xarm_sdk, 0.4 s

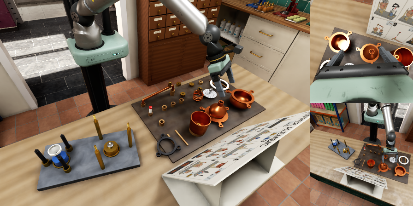R 728 383 151, 53 22 -82, 39 -92 0, 110. Base. Camera 1053 -181 588, -61 39 -69, 51 86 4
arm.set_servo_cartesian([728.3, 383.4, 150.5, 180.0, -35.1, 22.9])
arm.set_gripper_position(847)
base.move(0.0, 0.0, 0.0)

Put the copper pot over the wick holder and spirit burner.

arm.set_servo_cartesian([745.7, 481.0, 132.6, 180.0, -40.6, 28.6])
